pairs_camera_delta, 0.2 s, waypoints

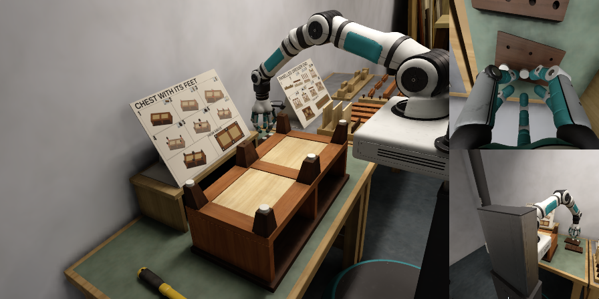R 190 -103 1543, 12 88 45, -99 15 -5, 39, tips 0 -27 146, 26 -8 146, 16 23 147, -16 22 146, -27 -8 147. Base. Camera 1457, -11 -88 -46

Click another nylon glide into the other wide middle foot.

position x=+0 y=+9 z=+4 rotation rx=+0.2 ry=-0.1 rz=+0.0 grip=+1 thumb thumb_x=+0 thumb_y=+0 thumb_z=+0 index index_x=+0 index_y=+0 index_z=+0 middle middle_x=+0 middle_y=+0 middle_z=+0 ring ring_x=+0 ring_y=+0 ring_z=+0 little little_x=+0 little_y=+0 little_z=+0 | base forward=-1 left=+0 turn_left=+0.0
